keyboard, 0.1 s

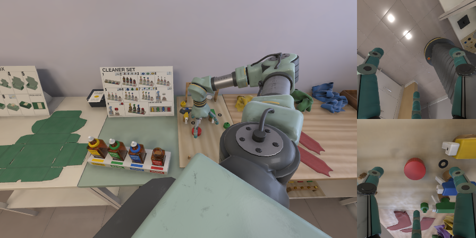R 127 584 495, 17 98 -3, 47 -6 88, 142, tips 0 -82 146, 71 41 147, -70 41 147. L -485 310 -245, 0 100 0, 14 0 99, 142, tips 0 82 147, 71 -41 147, -71 -41 147. Base. Head -52 47. Camera 659, 0 74 68, 100 0 0

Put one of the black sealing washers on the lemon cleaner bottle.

R> d2 f8 s1
